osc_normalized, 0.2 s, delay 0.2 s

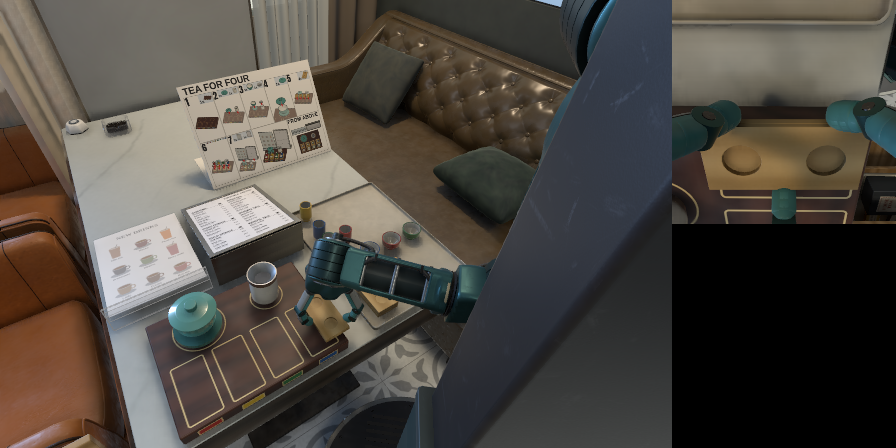R 184 253 57, 1 0 -100, -98 -18 -1, 69, tips 0 -40 152, 34 20 152, -41 24 153. Base. Camera -259 191 726, 72 8 -69, 13 -99 2

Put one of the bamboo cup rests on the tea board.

[-0.007, 0.012, 0.000, 0.000, 0.000, 0.000, 0.27, 0.000, 0.000, 0.000, 0.000, 0.000, 0.000, 0.000, 0.000, 0.000, 0.000, 0.000, 0.000]
